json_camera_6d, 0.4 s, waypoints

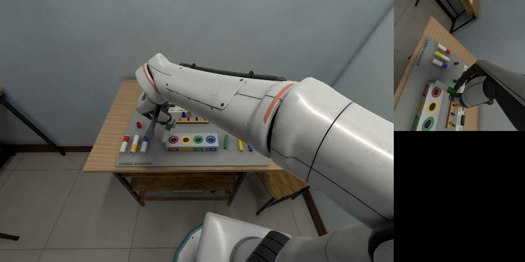R -108 -40 643, 36 32 88, -87 -24 44, 0, tips 32 48 179, 30 84 178, 8 51 103, -13 47 96, -28 48 88. Camera 1435, 0 -63 -77
{"arm": {"position": [-0.108, -0.040, 0.643], "rotation": [-0.352, 0.917, -0.189, -0.866, -0.242, 0.438], "gripper": 0.000, "thumb": [0.032, 0.048, 0.179], "index": [0.030, 0.084, 0.178], "middle": [0.008, 0.051, 0.103], "ring": [-0.013, 0.047, 0.096], "little": [-0.028, 0.048, 0.088]}}

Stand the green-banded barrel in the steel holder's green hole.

{"arm": {"position": [-0.053, -0.038, 0.623], "rotation": [-0.359, 0.900, 0.247, -0.710, -0.435, 0.554], "gripper": 0.000, "thumb": [0.033, 0.057, 0.177], "index": [0.029, 0.074, 0.175], "middle": [0.008, 0.051, 0.103], "ring": [-0.014, 0.047, 0.095], "little": [-0.026, 0.048, 0.088]}}
